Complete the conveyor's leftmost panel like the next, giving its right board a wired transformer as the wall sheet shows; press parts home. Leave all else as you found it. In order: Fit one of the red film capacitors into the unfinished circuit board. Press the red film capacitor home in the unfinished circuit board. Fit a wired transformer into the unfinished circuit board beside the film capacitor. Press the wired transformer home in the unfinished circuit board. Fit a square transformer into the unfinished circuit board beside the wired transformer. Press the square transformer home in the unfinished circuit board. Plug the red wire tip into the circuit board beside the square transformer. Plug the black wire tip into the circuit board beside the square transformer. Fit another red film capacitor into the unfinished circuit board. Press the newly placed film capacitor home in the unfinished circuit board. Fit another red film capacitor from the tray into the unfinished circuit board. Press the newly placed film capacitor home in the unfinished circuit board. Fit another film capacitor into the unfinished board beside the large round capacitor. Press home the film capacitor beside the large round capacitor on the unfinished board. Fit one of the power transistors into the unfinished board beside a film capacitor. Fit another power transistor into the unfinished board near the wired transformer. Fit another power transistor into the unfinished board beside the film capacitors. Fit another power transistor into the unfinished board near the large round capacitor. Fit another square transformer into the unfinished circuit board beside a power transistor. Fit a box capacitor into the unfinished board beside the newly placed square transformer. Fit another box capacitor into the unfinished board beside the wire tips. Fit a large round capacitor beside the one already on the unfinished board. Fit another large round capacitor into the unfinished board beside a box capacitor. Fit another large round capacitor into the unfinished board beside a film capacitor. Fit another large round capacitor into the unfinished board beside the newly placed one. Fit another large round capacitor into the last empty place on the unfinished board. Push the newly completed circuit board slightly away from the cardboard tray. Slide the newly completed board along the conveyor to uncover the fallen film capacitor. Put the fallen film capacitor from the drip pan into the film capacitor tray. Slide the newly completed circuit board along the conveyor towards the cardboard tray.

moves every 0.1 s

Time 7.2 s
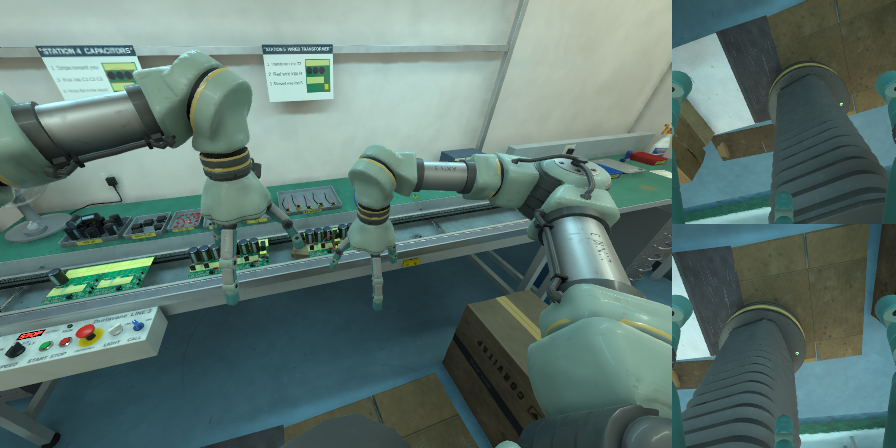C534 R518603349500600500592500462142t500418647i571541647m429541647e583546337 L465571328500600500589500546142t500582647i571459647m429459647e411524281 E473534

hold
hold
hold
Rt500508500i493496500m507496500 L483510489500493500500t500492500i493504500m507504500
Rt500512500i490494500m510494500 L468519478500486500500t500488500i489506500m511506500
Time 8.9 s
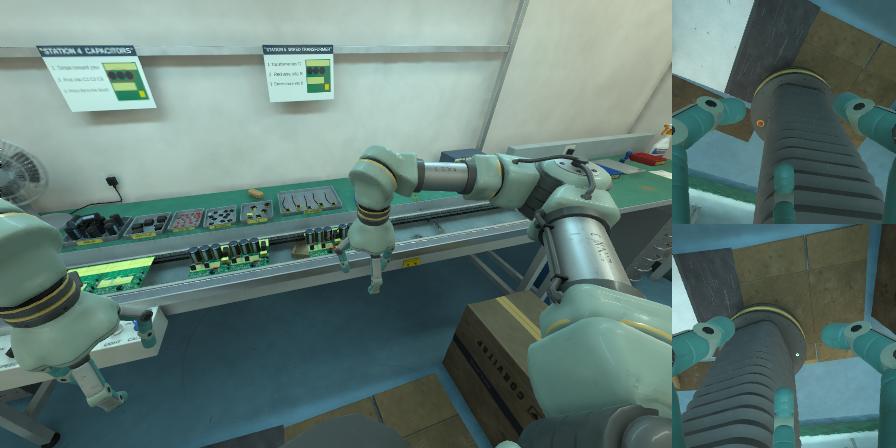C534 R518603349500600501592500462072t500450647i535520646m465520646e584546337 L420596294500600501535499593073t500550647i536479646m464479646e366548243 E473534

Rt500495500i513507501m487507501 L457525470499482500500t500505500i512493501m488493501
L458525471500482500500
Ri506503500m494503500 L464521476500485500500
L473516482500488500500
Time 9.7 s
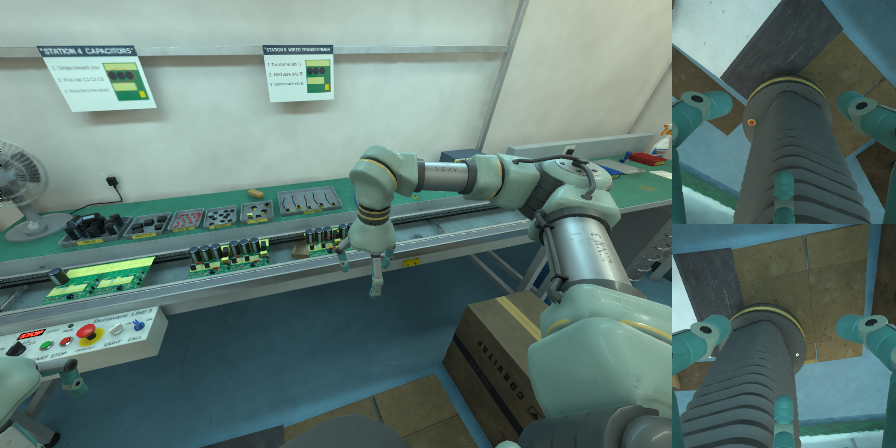C534 R518603350500600500592500462090t500447647i546526646m454526646e584546337 L399608279500600500505500600089t500553647i545474647m455474647e358555221 E473534

hold
hold
L499502500
B501501500
B504505499
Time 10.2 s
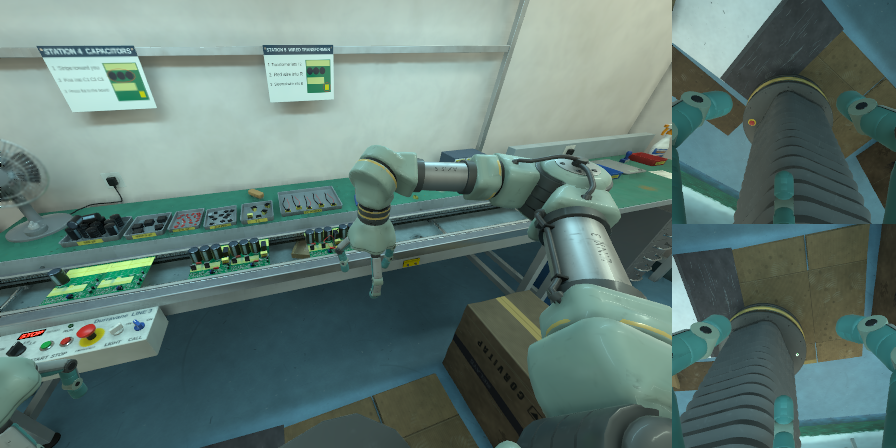C534 R518603350500600501592501462090t500447647i546526646m454526646e584546337 L399608279500600500505500600089t500553647i545474647m455474647e358555221 E473534

B508511497
B513517495
B518522494
B522527493
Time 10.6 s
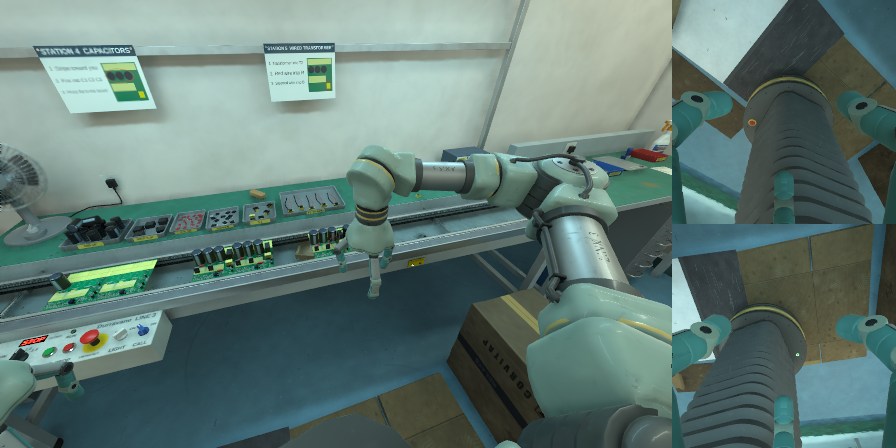C534 R516603348500600500592501462090t500447647i546526646m454526646e583546335 L398608278500600500505500600089t500553647i545474647m455474647e358556217 E473534

B526532492
B529537490
B532542490
B534546489
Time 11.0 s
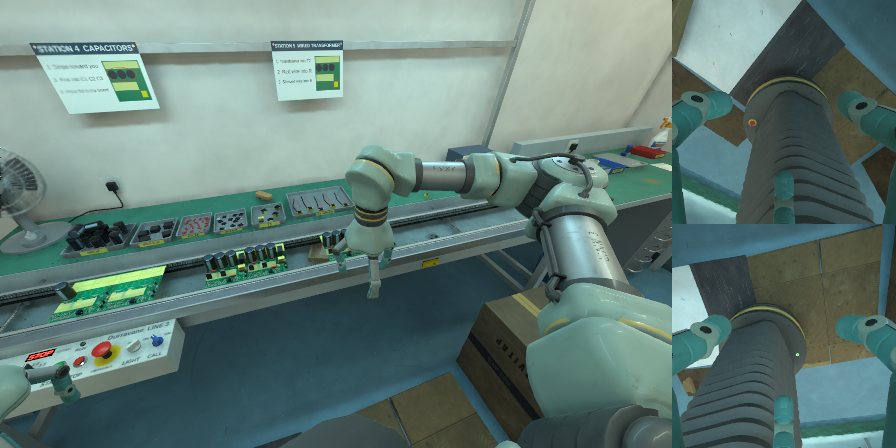C535 R516603347500600500592500462090t500447647i546526646m454526646e581546334 L398608276500600500505500600089t500553647i545474647m455474647e356556214 E473534

B537549488
B539552487
B542554487
B544556486
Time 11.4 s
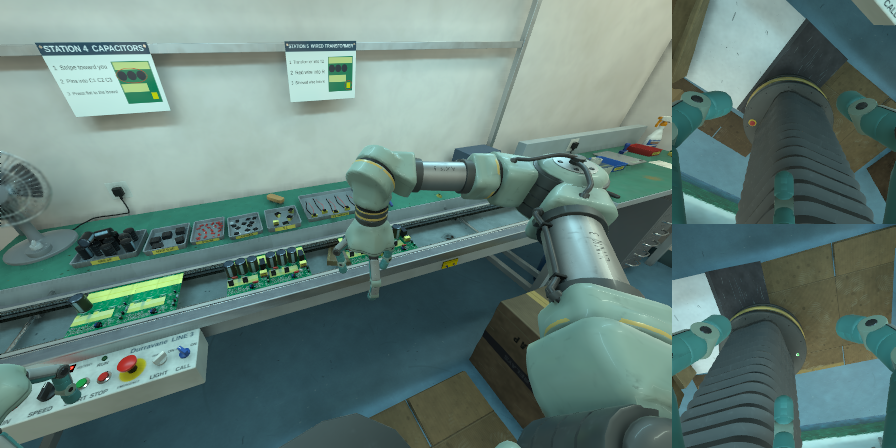C535 R516603347500600500592500462090t500447647i546526646m454526646e582546334 L398608276500600500505500600089t500553647i545474647m455474647e356556215 E473534

B545558486
B545561487
B545562487
L502504508499500500500 B547561484
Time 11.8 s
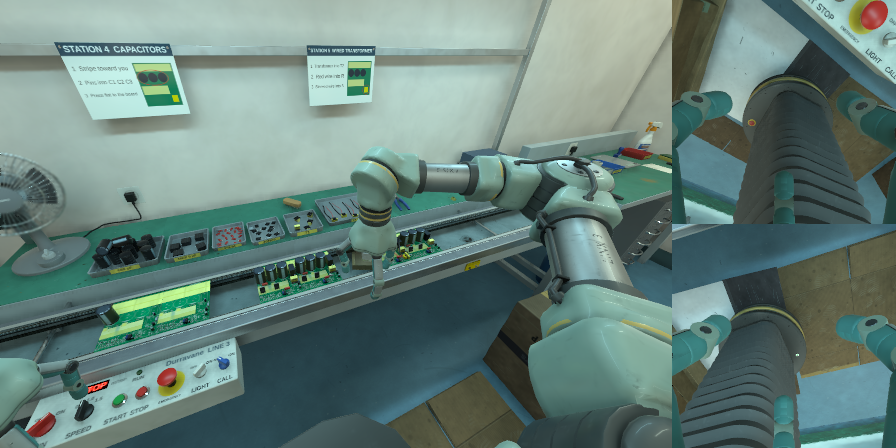C534 R520603349501600500592500462090t500447647i546526646m454526646e593547336 L402610279501600500505500600089t500553647i545474647m455474647e367556219 E473534

B547558484
B545555484
B542554486
B539551488
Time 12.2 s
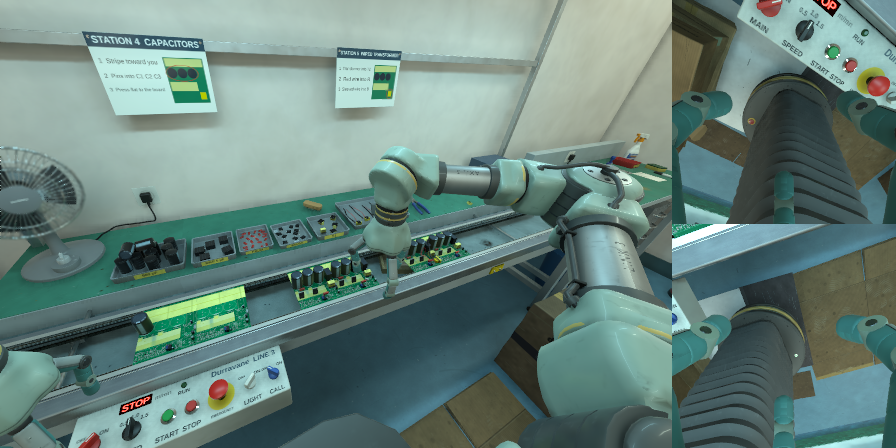C533 R530600352501600502593500462090t500447647i546526646m454526646e611548338 L412609281501600501504498600089t500553647i545474647m455474647e379553231 E473534

B537548488
B536544488
B534541489
B531538490
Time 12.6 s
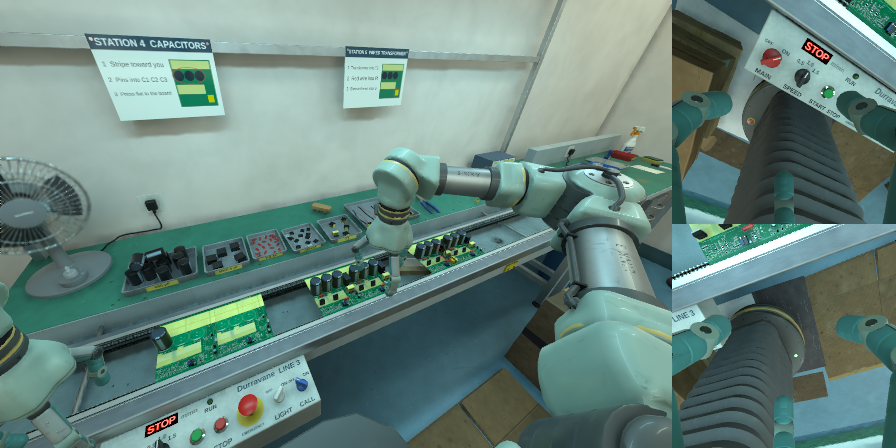C534 R530603353500600500592500461090t500447647i546526646m454526646e608549334 L412608283500600500504500600089t500553647i545474647m455474647e376552232 E473534

B526535492
B521530493
B517524494
B513518495
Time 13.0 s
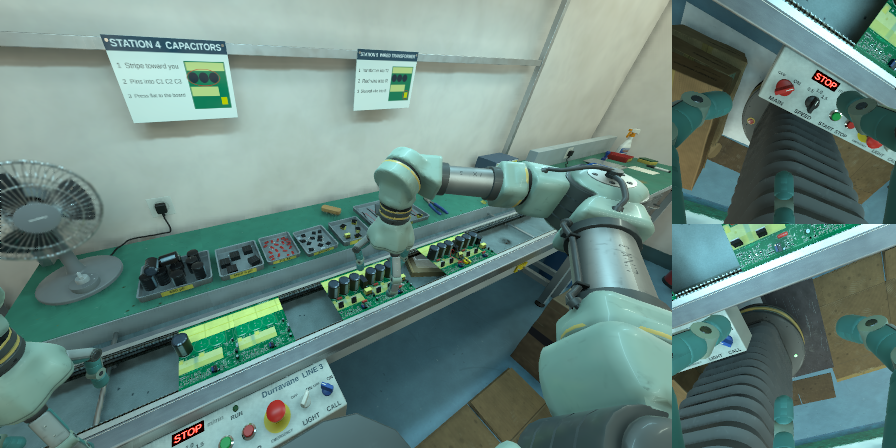C533 R531602353500600501592500462090t500447647i546526646m454526646e609548337 L412608283500600500505499600089t500553647i545474647m455474647e376553235 E473534

B509512497
B505506499
hold
hold
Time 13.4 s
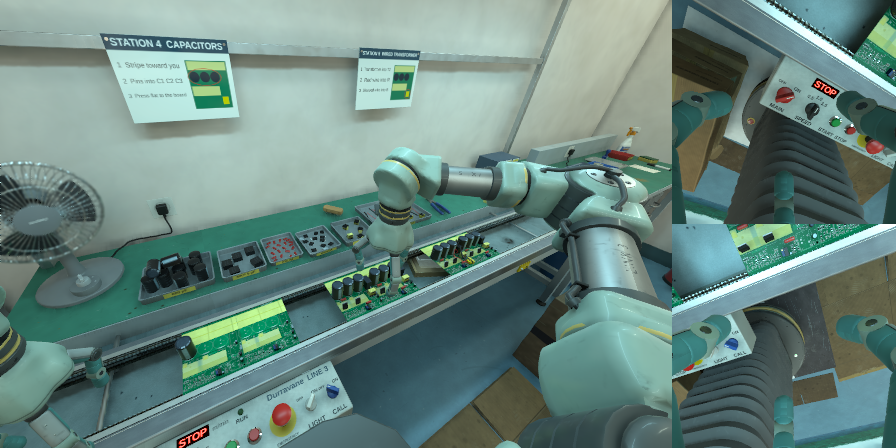C533 R531602353500600501592500462090t500447647i546526646m454526646e607548336 L412608283500600500505500600089t500553647i545474647m455474647e374553234 E473534

hold
hold
hold
R491506497500512500500 L504505505500488500500
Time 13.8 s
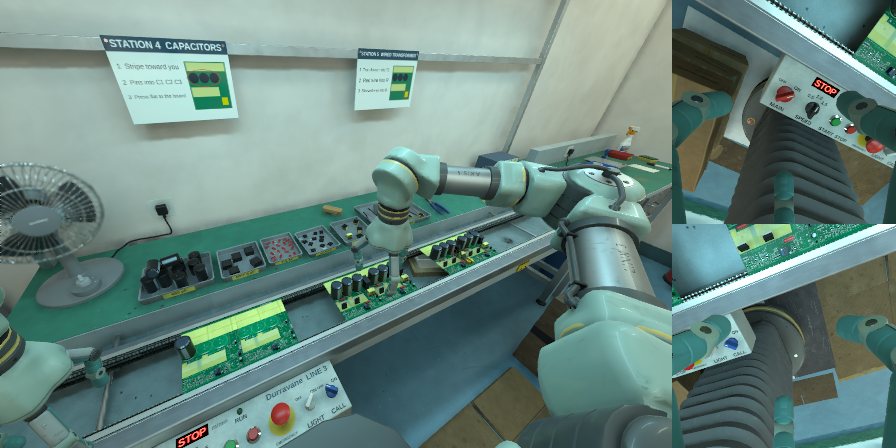C533 R530602353500600501592500461090t500447647i546526646m454526646e606548336 L411608283500600500504500600089t500553647i545474647m455474647e374553234 E473534

R481511493500525500500 L508508510500477500500
R474515491500533500500 L510511514500469500500
R472516492500535501500 L510512516499468500500
R471516492500535501500 L510512516499468500500
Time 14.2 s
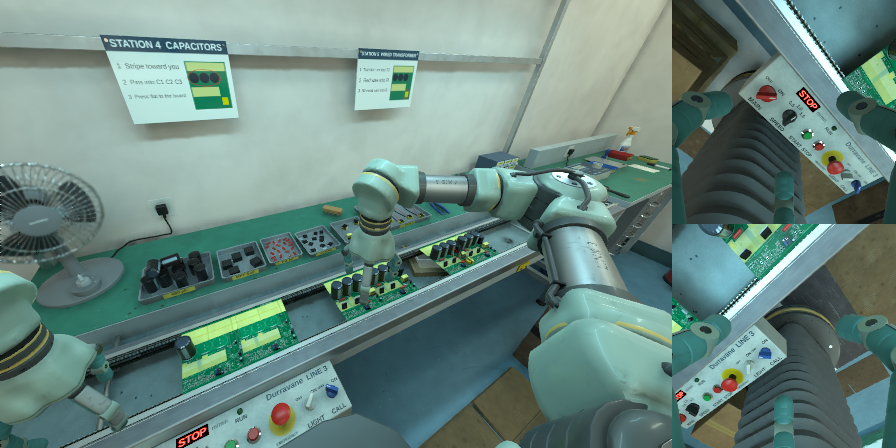C533 R521607350501600501569500427090t500447647i546526646m454526646e599551341 L414612288500600500466500594089t500553647i545474647m455474647e375556239 E473534

R471515492500535501500 L510512516500468500500
R471515492500535501500 L510512516500468500500
R471516493500535501500 L510512515500468500500
R471516493500535501500 L510512516500468500500
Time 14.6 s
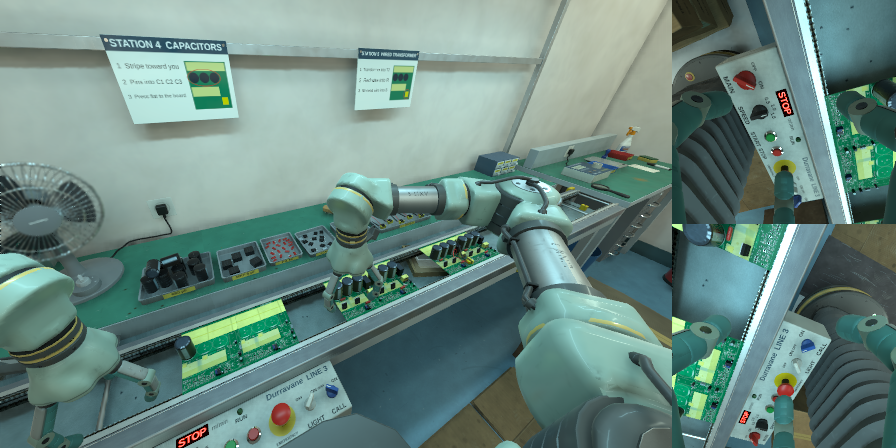C533 R509613347501600501531501405090t500447647i546526646m454526646e589557345 L417616293500600500431500573089t500553647i545474647m455474647e377562245 E473534

R471516493499535500500 L510512516500468501500
R472515492499535500500 L510513516499468500500
R471516492500535500500 L510512516499468500500
R472516492500535501500 L509512516500468500500
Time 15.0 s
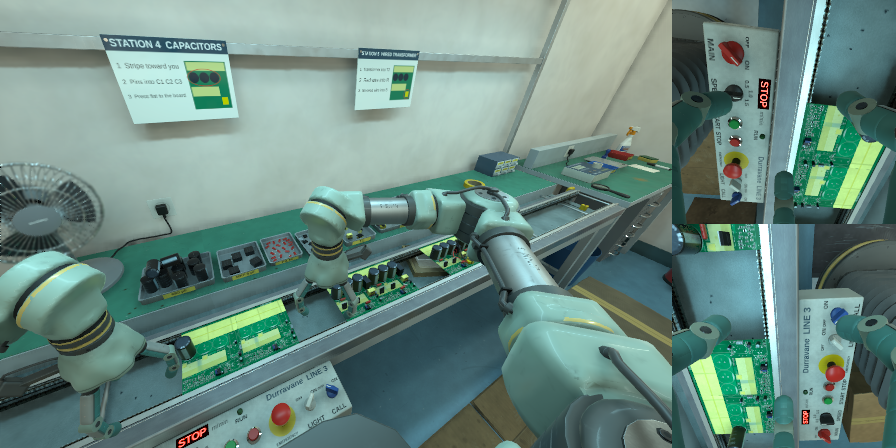C533 R498618343501600500486500401090t500447647i546526646m454526646e577563348 L420620299500600499408500539089t500553647i545474647m455474647e381567251 E473534

R471516492500535501500 L510512515500468500500
R472515492500535501500 L510512515500468500500
R471515492500535500500 L510512516500468500500
R472516492500535500500 L510513516500468501500
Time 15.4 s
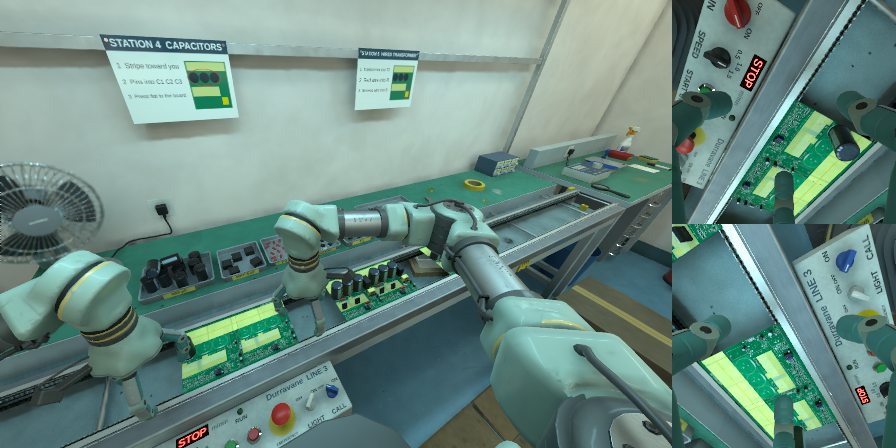C533 R487623340501600500445500417090t500447647i546526646m454526646e566570350 L423624305500600499400500498089t500553647i545474647m455474647e384573256 E473534

R472516492500535500500 L509512516500468501500
R472516492500535500500 L510512516500468500500
R472515492500534500500 L509512515500469500500
R477513493500529501500 L508511513500474500500
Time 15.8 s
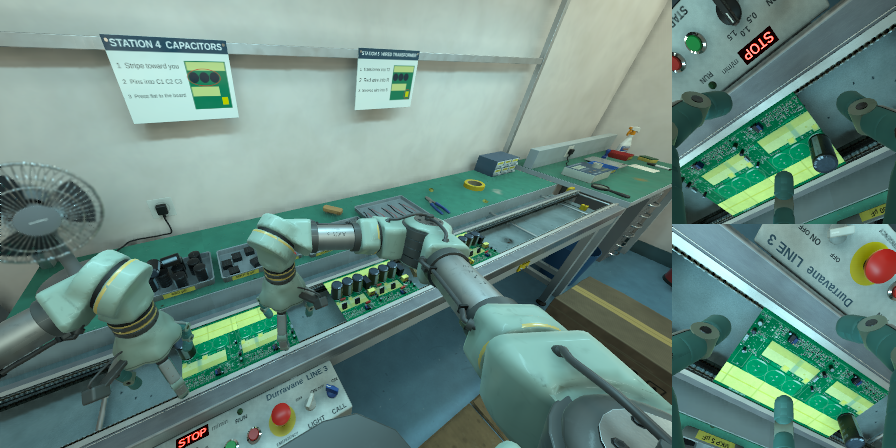C533 R476628337502600499414501449090t500447647i546526646m454526646e554577349 L426629310500600499409499459089t500553647i545474647m455474647e389579261 E473534

R483510495500522501500 L506508510500480500500e491507484
R492506498500512501500 L505505505500488500500
R498504499500505500500
R501502500 L503501501
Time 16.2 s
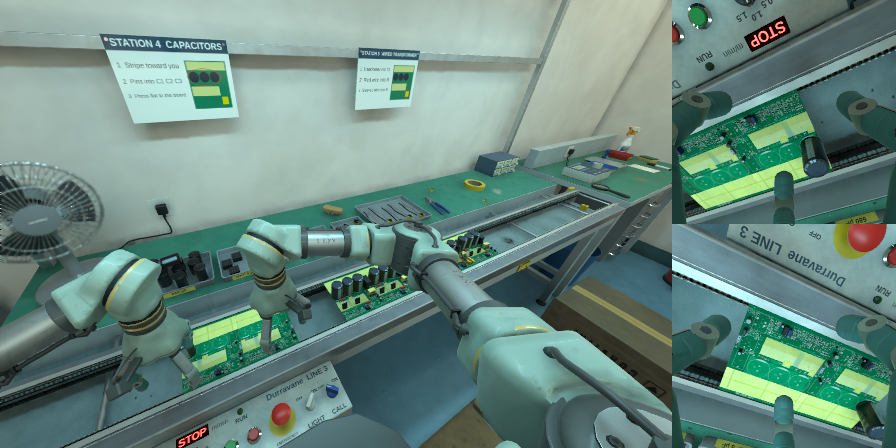C533 R473630336501600499407501462090t500447647i546526646m454526646e549581348 L427630312500600499416499446089t500553647i545474647m455474647e390580262 E473534

hold
hold
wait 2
R503501501
R505501501 L503501501
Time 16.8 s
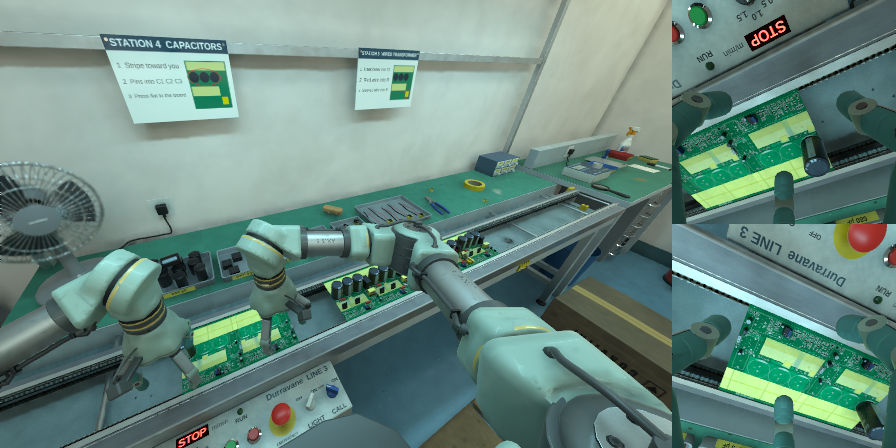C533 R473630336502600499407501462090t500447647i546526646m454526646e549581348 L427630312500600499416499446089t500553647i545474647m455474647e390580263 E473534

L504502501
hold
R502502500
hold
hold
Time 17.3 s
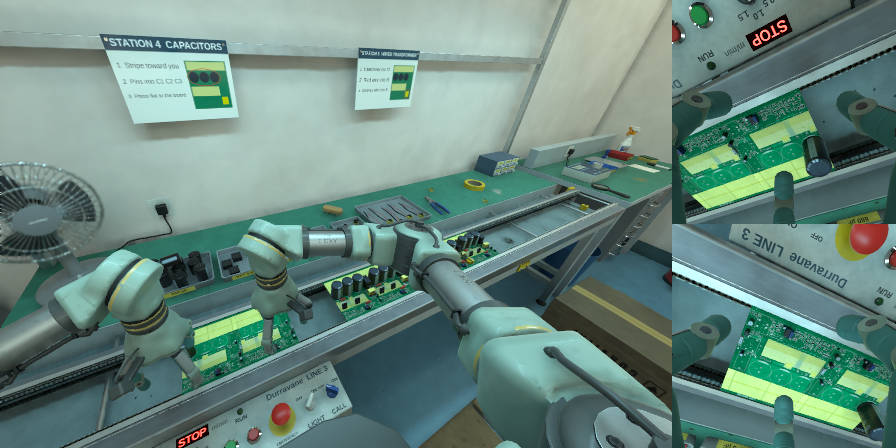C533 R473630336502600499407501462090t500447647i546526646m454526646e549581348 L427630312500600499416499446089t500553647i545474647m455474647e391580263 E473534

R509505509499488504500 L493504500502512497500
R517509518499476508500 L484508501505524495500
R523512524499468510500 L477511501507532493500
R522512524499467511500 L477511501508533494500
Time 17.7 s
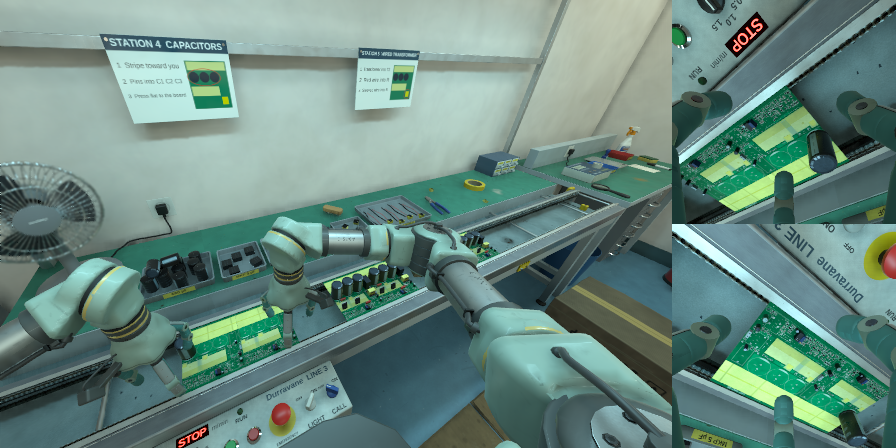C533 R478633342493600498423493437090t500447647i546526646m454526646e558582348 L421633313507600504404508473089t500553647i545474647m455474647e387581257 E473534

R522512525500467511500 L477511500509533494500
R522513525501467511500 L477512500510533495500
R522513525503467511500 L477512501511532496500
R521512524504468511500 L478511501511531497500
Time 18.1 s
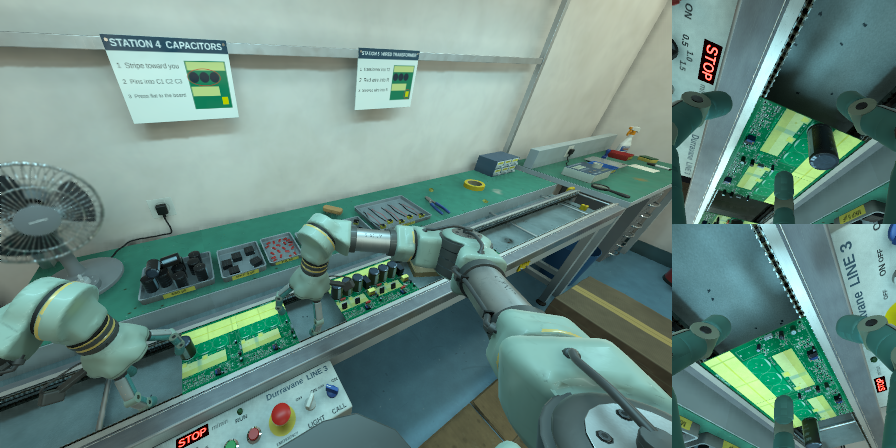C533 R486637351481598494457486411090t500447647i546526646m454526646e572583346 L412637313516598513402514516089t500553647i545474647m455474647e381582246 E473534

R518510520504473510500 L482510500510526497500
R514508515503480508500 L487507500508520498500
R508506508502489505500 L493505500505511499500
R504503504501495502500 L498502500502505500500
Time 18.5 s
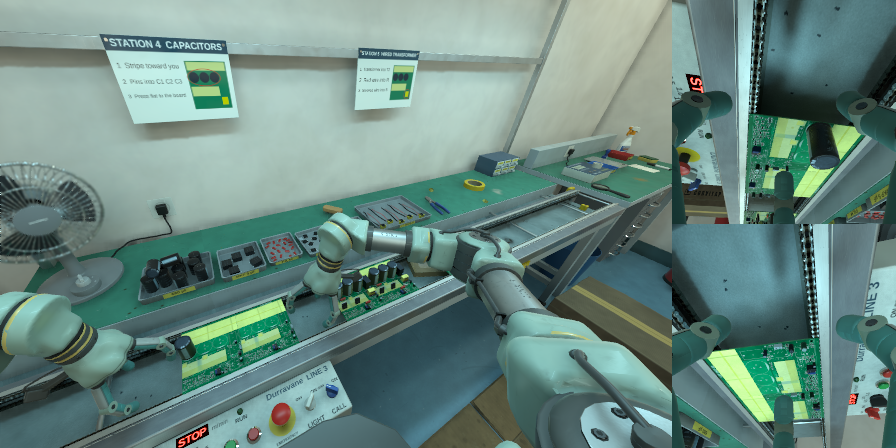C533 R490639357473596492479487403090t500447647i546526646m454526646e580584344 L407639313522596518409514539089t500553647i545474647m455474647e379583240 E473534

hold
hold
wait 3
L504501500
R501502499
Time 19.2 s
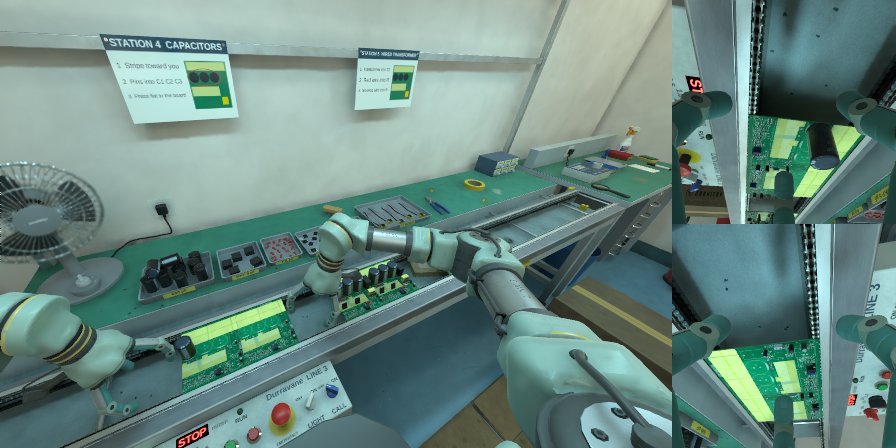C533 R490639357474596492480487403090t500447647i546526646m454526646e580584344 L407639313522596517409513539089t500553647i545474647m455474647e379583240 E473534

hold
hold
hold
R492499503504490498500 L506498509501510506500
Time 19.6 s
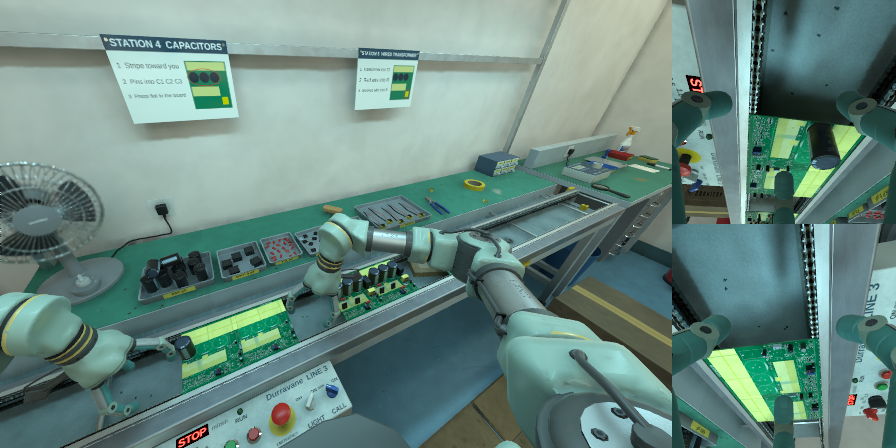C533 R490639356474596493480487403090t500447647i546526646m454526646e580584344 L407639313522596517409513540089t500553647i545474647m455474647e379583240 E473534

R482496505510480495500 L510495518502520511500
R475493506513473493500 L513493525501527515500
R475494506513472492500 L513494525500528516500
R475494506512472491500 L513493524500529516500
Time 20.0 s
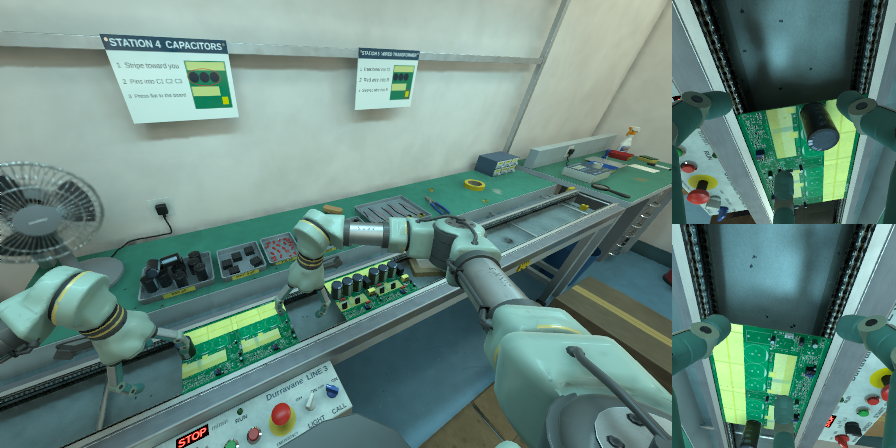C533 R481637359484599501513503401090t500447647i546526646m454526646e569578348 L410636321508599514426497568089t500553647i545474647m455474647e383578251 E473534

R475494505512471490500 L513493524499529515500
R476493505511471490500 L512493524498529514500
R476493506510471489500 L512493525496528514500
R476494506509472488500 L512493525496528514500
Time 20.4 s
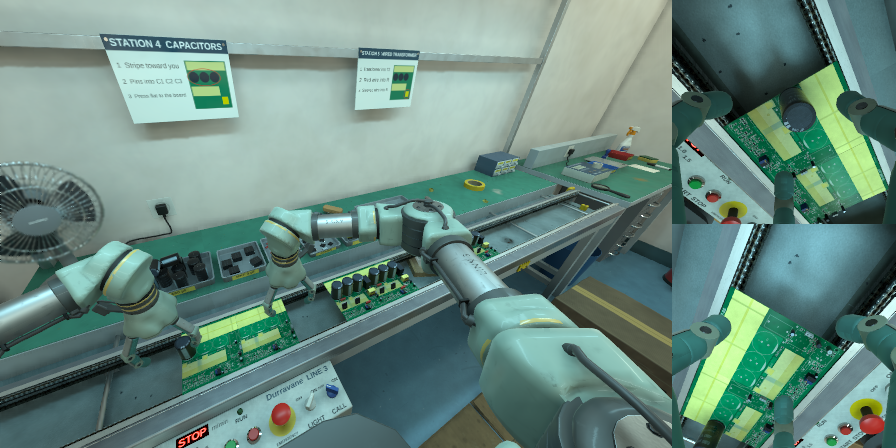C533 R472634361495599510549511414090t500447647i546526646m454526646e554570350 L414634330494599510457489590089t500553647i545474647m455474647e390570265 E473534

R476494506508473488500 L513493524495528514500
R480495505506477490500 L511495520495524512500
R485496503504482492500 L508496515496518509500
R493499501503490495500 L505498509498510505500
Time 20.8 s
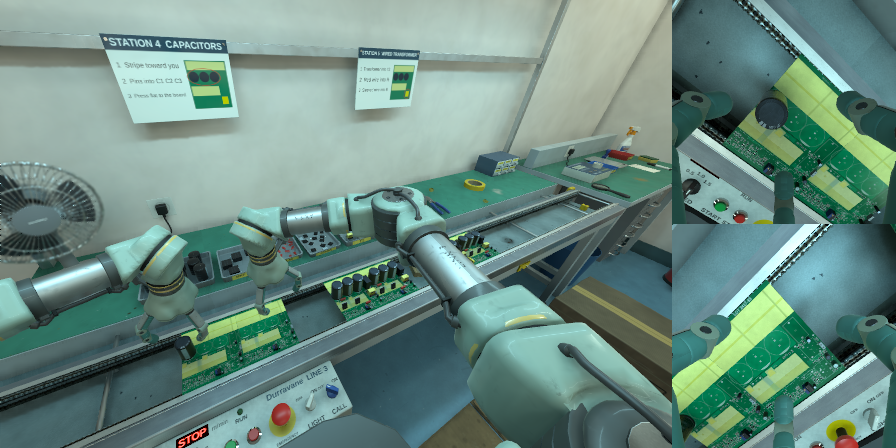C533 R465632363503598517571510430090t500447647i546526646m454526646e540563348 L416632337484598508484490598089t500553647i545474647m455474647e399563275 E473534

R498500500 L503499504499504502500
hold
hold
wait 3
R503502500 L500502500
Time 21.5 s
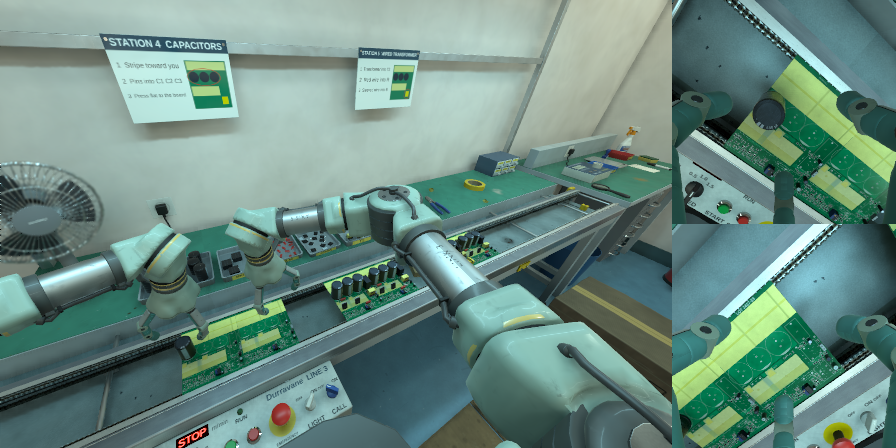C533 R464631363505598519574509433090t500447647i546526646m454526646e538562348 L417631338482598507488490599089t500553647i545474647m455474647e400563276 E473534

hold
hold
hold
R516492491498499501500t500504500i496498500m504498500 L501493481499501498500t500504500i504498500m496498500
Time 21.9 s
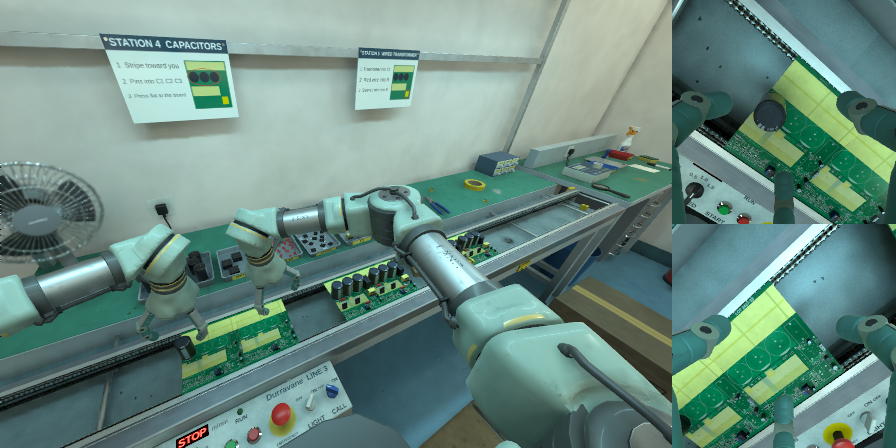C533 R464632363505598519574509433090t500447647i546526646m454526646e538562348 L416631337482598507488490599089t500553647i545474647m455474647e400563276 E473534

R529482482496499501500t500512500i489494500m511494500 L500485462498503496500t500512500i511493500m489493500
R539474476495499501500t500512500 L499479448498503495500t500520500i518489500m482490500
R540474473494499501500t500512500i490494500m510494500 L500478445497503495500t500522501i522487500m478487500
R539475474494498501500t500512500i490494500m510494500 L499479446497503495500
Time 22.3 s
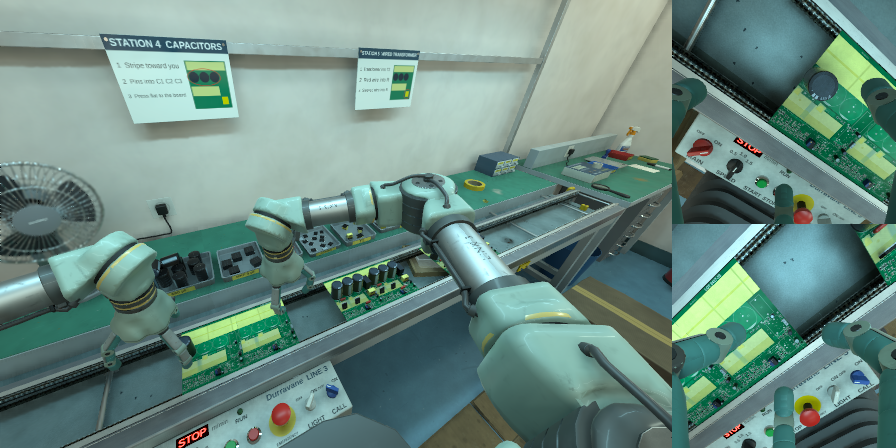C533 R477622354502599513575507434064t500460647i535520647m465520647e551557350 L415624319488599506491493599135t500575648i566462647m434462647e389559265 E473534

R539476476494498501500t500502500i499499500m501499500 L499480447496504495500t500511499
R539476477494499501500t500512497i485491496m515491496 L499480448497504495500
R539475476494499501500t500503500i497499500m503499500 L499480447497504495500t500503499
R539475475494499501500t500504500i496498500m504498500 L499479447497503495500
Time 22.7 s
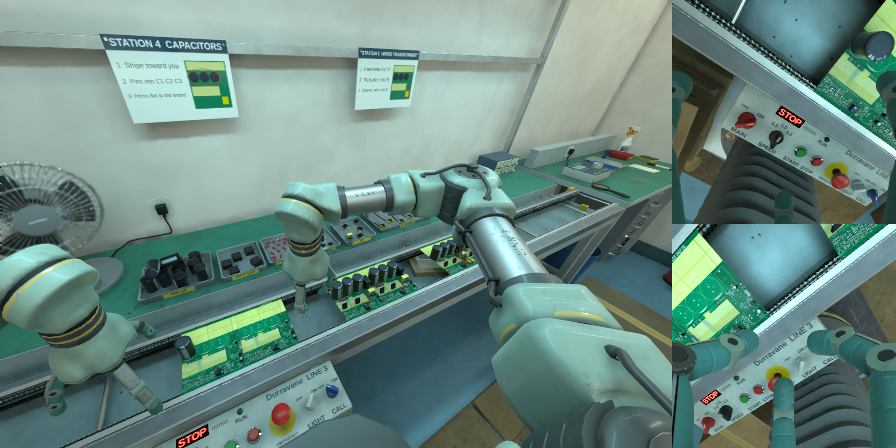C533 R491612344501600506576504435044t500469646i526515645m474515645e567552350 L414616299495600504496496600142t500582647i571459647m429459647e380554250 E473534

R538476475494498500500t500507499i491495498m509495498 L499480448496503495500
R532480480495499500500t500523491i473484486m527484486 L500484457497503496500
R525485486496499500500t500505499i494496498m506496498 L501488468498502497500
R514492493t500493503i509505504m491505504 L502494483498501498500
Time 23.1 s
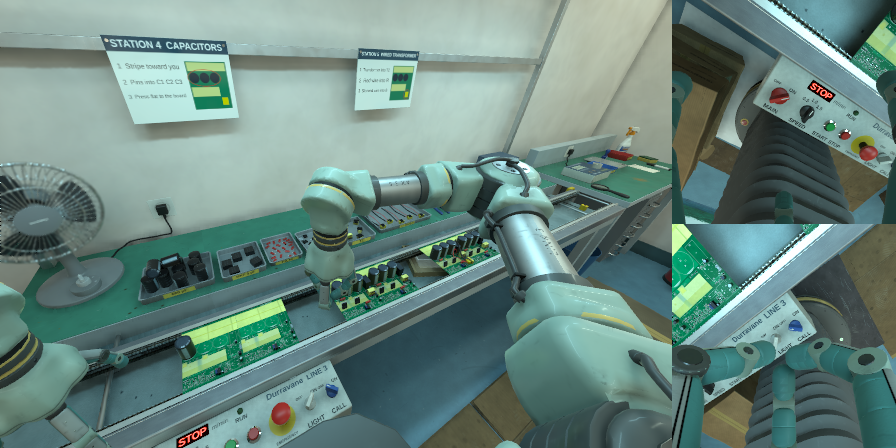C533 R501605337500600501577501436013t500482642i511506640m489506640e579549348 L414610283499600501499499600142t500582647i571459647m429459647e374552237 E473534

R507498498i517510508m483510508 L502498494
hold
hold
Rt500499500
